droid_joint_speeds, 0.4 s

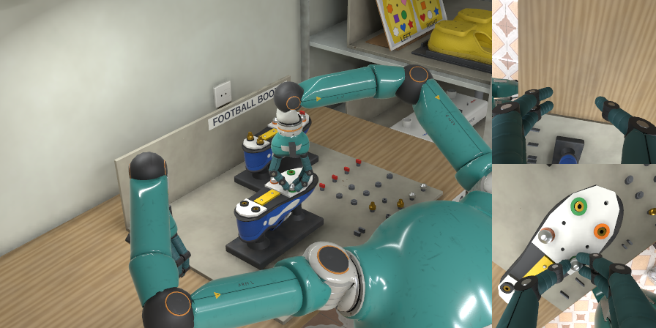R joints 153 37 -93 82 -56 88 10, 474 53 170, 0 0 -100, -43 -90 0, 8, tips 0 -13 145, 12 12 146, -12 14 147. L joints 141 122 -83 114 -68 112 49, 350 457 177, 0 -1 -100, 91 41 0, 62, tips 0 40 145, 12 -39 146, -12 -39 147. Torso joints 332. Base. Camera -741 850 1076, 76 -42 -50, -51 -86 -5

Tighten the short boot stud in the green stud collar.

[0.10, -0.01, -0.18, 0.00, 0.13, -0.09, 1.93, 1.00, 0.000, 0.000, 0.000, 0.000, 0.000, 0.000, 0.000, 0.000, 0.000, 0.00, 0.00, -0.01, 0.00, 0.00, -0.01, 0.00, 0.50, 0.000, 0.000, 0.000, 0.000, 0.000, 0.000, 0.000, 0.000, 0.000, 0.002, 0.000, 0.000, 0.000]
